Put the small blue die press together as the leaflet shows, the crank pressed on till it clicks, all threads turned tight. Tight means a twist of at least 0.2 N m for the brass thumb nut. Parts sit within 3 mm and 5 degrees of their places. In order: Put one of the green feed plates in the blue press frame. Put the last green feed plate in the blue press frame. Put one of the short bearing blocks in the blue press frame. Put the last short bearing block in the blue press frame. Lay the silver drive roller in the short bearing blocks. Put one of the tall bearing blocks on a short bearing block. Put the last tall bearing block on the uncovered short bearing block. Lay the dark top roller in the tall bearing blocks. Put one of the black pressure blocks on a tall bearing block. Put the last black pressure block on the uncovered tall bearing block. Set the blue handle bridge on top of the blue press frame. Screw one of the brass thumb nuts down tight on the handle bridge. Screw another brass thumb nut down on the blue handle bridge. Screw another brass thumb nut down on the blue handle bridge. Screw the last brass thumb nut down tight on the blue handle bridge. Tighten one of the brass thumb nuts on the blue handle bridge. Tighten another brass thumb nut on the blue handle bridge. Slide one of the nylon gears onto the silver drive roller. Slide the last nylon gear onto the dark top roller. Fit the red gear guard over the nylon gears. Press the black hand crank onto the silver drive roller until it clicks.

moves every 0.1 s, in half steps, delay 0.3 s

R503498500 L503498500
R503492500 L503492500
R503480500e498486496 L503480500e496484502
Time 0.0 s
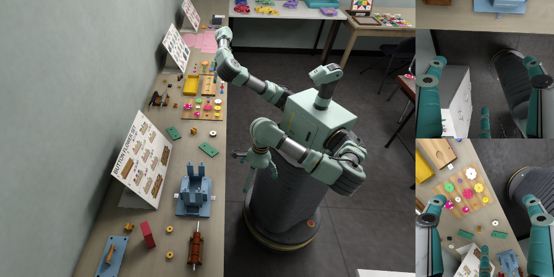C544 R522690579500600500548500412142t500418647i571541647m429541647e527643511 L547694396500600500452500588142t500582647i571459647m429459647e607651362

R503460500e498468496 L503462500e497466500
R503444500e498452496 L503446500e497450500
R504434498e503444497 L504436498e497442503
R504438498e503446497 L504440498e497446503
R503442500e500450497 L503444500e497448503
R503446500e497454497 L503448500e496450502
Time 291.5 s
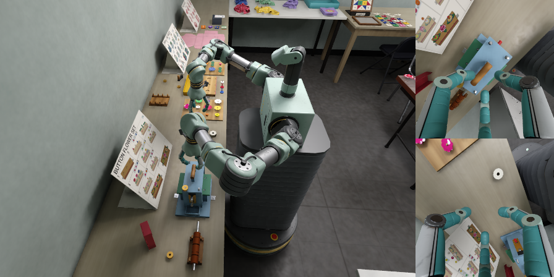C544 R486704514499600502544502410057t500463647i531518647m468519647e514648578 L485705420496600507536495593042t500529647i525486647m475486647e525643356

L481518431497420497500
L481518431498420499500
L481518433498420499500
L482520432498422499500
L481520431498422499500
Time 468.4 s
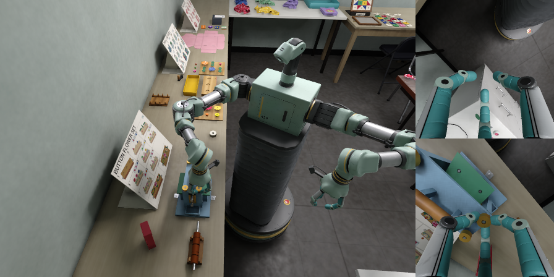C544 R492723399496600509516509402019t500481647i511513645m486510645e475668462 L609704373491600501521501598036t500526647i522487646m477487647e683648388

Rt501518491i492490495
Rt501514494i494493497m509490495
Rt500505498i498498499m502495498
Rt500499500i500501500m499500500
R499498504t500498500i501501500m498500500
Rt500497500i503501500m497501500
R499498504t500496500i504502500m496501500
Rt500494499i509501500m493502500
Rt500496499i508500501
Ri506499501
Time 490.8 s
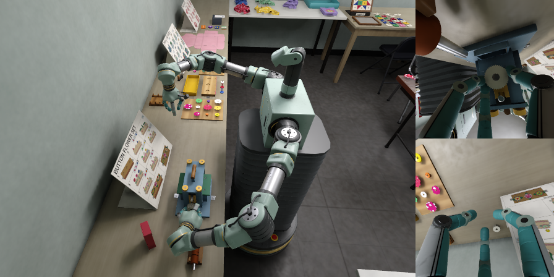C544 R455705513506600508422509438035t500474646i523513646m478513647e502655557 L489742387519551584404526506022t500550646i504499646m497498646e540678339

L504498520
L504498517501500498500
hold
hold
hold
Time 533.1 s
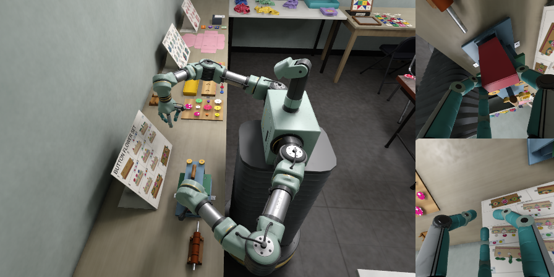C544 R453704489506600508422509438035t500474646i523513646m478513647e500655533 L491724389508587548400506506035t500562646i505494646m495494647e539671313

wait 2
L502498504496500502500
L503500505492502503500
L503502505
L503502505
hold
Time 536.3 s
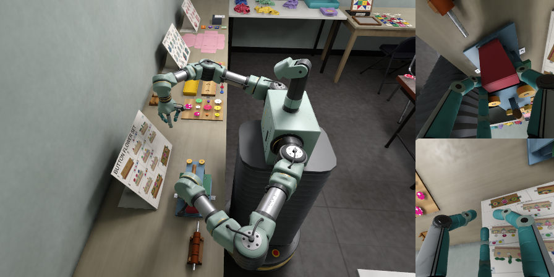C544 R453705488506600508422509438035t500474646i523513646m478513647e500655533 L491729391510592537401508507036t500563646i505494647m495494647e532670317

Li506498500m494497500
Lt500500502i506498500m493498501
Lt500506500i507498499m490498502
Lt500511498i504498500m486498505
Lt500517495i500499500m484498505
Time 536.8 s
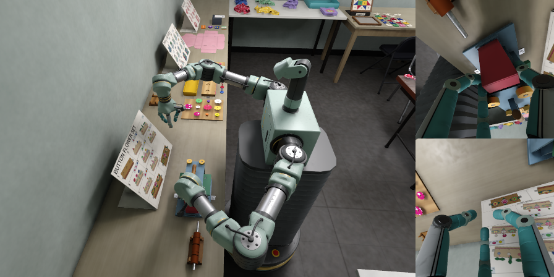C544 R453705489506600508422509438035t500474646i523513646m478513647e500655533 L490730391510593537401508507044t500565649i514492646m495492644e532670317

Lt500512497i498500501m484499506
Lm483499505
Lt500504500
Lt500504499m483498505
Lt500505499
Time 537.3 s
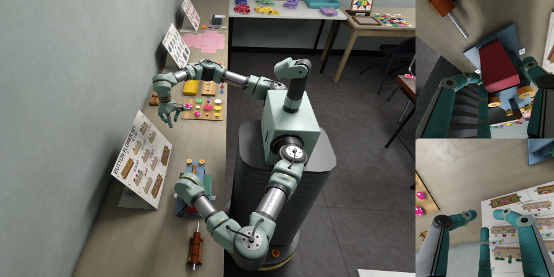C544 R453705488506600508422509438035t500474646i523513646m478513647e500655533 L491730391510592537401508507059t500582645i516491647m491492645e532670317

L503488508t500505498
L505472510m484497505e492486506
L504454511t500502499e492480506
L503444508m485496505e496474505
L503448505
L502458504
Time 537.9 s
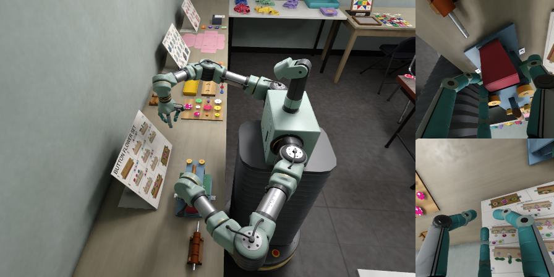C544 R453705488506600508422509438035t500474646i523513646m478513647e500655533 L491727391510592537401508507066t500589643i515491647m488490647e532669317

L500472503m498504499
Lt500499501m505505498
Lt500497502
Lt500496502
Lm502501499
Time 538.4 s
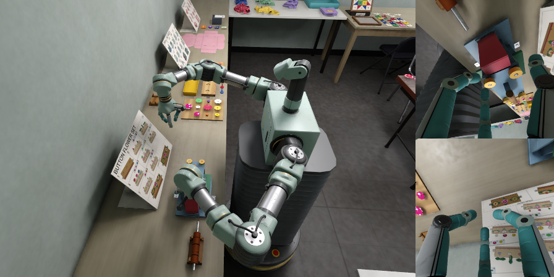C544 R453705489506600508422509438035t500474646i523513646m478513647e501655533 L491719392510593536401508507073t500590643i515491647m476488650e532665318

Lt500495501i497502500m498501498
Lt500492502i495503500m507504498
Lt500483505m508503498
Lt500481505
Lt500483503
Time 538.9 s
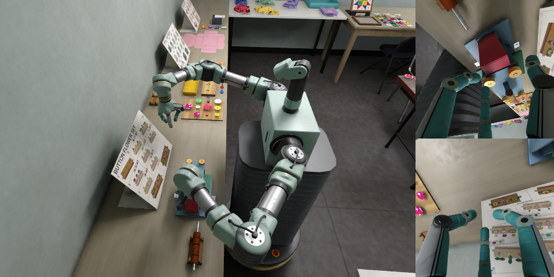C544 R453705489506600508422509438035t500474646i523513646m478513647e501656533 L491718392510593536401508507065t500584646i514492647m481491648e532665317

Lt500488501
Lt500490500
Lt500491499
Lt500491499
Lt500492498
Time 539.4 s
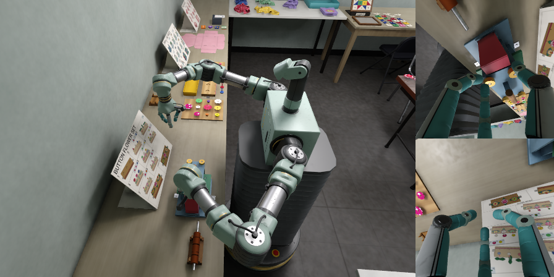C544 R453705489506600508422509438035t500474646i523513646m478513647e501656533 L491719392510593536401508507041t500561650i510494647m489494646e532665317

Lt500492498
Lt500492497
Lt500495498
hold
hold
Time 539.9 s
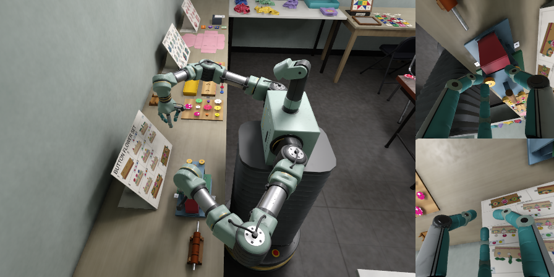C544 R453705489506600508422509438035t500474646i523513646m478513647e501656533 L491719392510593536401508507032t500548649i510494647m489494646e532665317

L503484503
L503466503
L503444503
L503430503
L503434503
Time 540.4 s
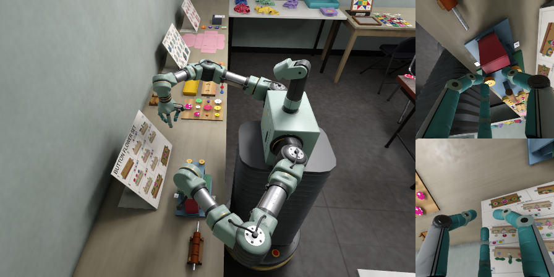C544 R453705489506600508422509438035t500474646i523513646m478513647e501656533 L491716392510593536401508507029t500543647i510494647m489494646e532665318

L502450501
L502472501
hold
L503494503
hold
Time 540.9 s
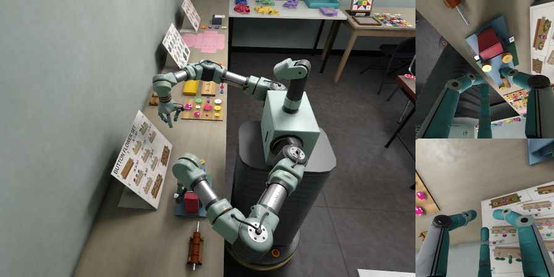C544 R453705489506600508422509438035t500474646i523513646m478513647e501656533 L491705391510593536401508507029t500543647i510494647m489494646e532660318

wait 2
B499497502
B498491505
B496483510
B493475516
B491466521
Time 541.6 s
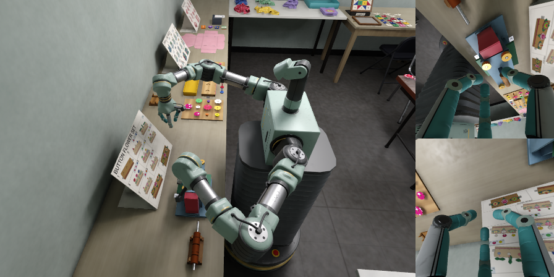C544 R453705488506600508422509438035t500474646i523513646m478513647e501656534 L491705391510593537401508506029t500543647i510494647m489494646e533660319

B490458525
B488452530
B487447534
B486441537
B485436539
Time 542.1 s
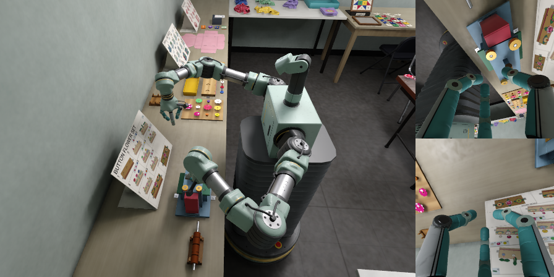C544 R456704496505600508427509432035t500474646i523513646m478513647e500656545 L501704402507593537400508499029t500543647i510494647m489494646e549660334

B484433541
B484431542
B484430543
B484429544
B484430543
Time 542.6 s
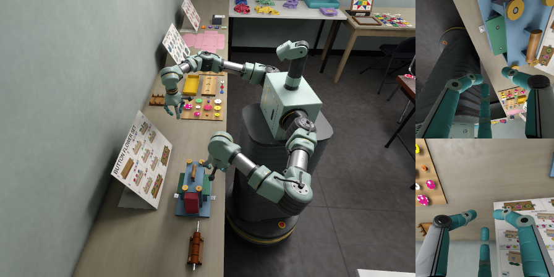C544 R460705508504600509437509423035t500474646i523513646m478513647e496656564 L517704422502593538401508485029t500543647i510494647m489494646e575660362

B484432542
B485435540
B486439538
B487444535
B487449532
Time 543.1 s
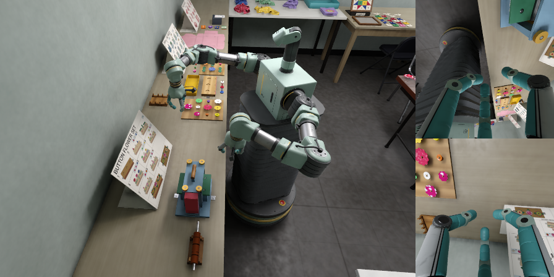C544 R462705523502600509450509414035t500474646i523513646m478513647e488656583 L532704447496593537405508470029t500543647i510494647m489494646e599660397

B489456528
B491463523
B493470518
B494478513
B496487508
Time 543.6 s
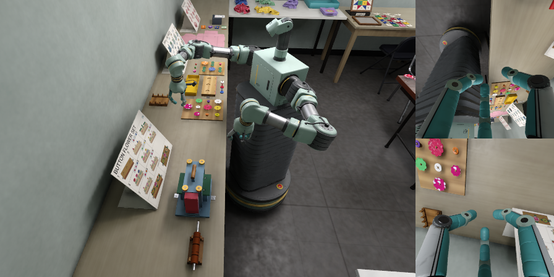C544 R461705535501600509461509408035t500474646i523513646m478513647e482656596 L540704467491593537409508459029t500543647i510494647m489494646e612660423

hold
hold
hold
hold
hold
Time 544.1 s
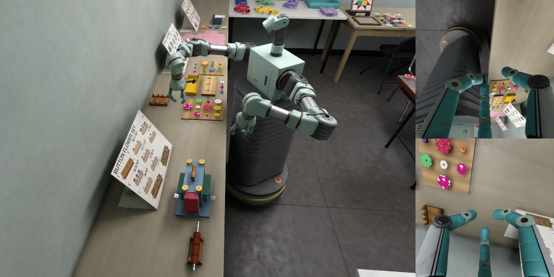C544 R461705538501600509464509407035t500474646i523513646m478513647e480656599 L542704474490593536411508455029t500543647i510494647m489494646e615660430

hold
hold
hold
hold
R501482511500498500500t500495500i504503500m495503500
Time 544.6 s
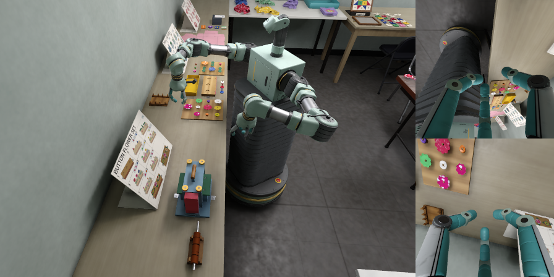C544 R461705538501600509464509407035t500474646i523513646m478513647e480656600 L542704473490593536411508456029t500543647i510494647m489494646e615660430

R499468528499494502500t500493500i506504500m493504500
R498478564499484502500t500493500m494503500
R497504595499472504500
R495526620499466504500
R495532628499464504500
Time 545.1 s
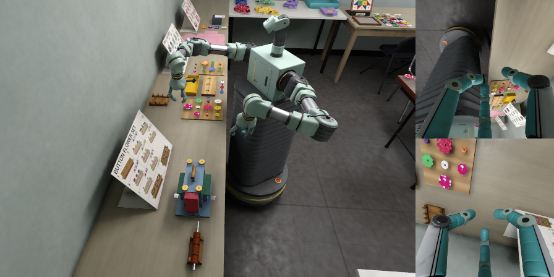C544 R461701540500600509466509406045t500469646i526515646m474515647e479653604 L542705472490593537411508456029t500543647i510494647m489494646e615660430

R494532629500464503500
R495532628500462503500
R495530628499464504500
R495532628497464503500
R495532628497464503500
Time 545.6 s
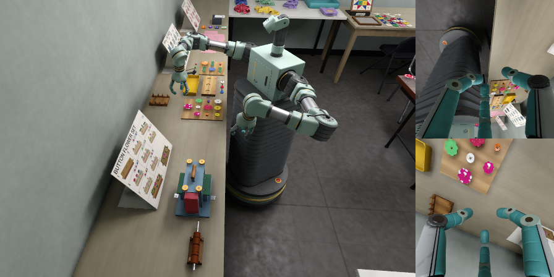C544 R459707566494600508491507401050t500467646i529517646m472516647e479657632 L542704473490593536411508456029t500543647i510494647m489494646e615660430

R494532629497462503500
R495532628497462503500
R495532628497464503500
R494532627497464503500
R494530627497464503500
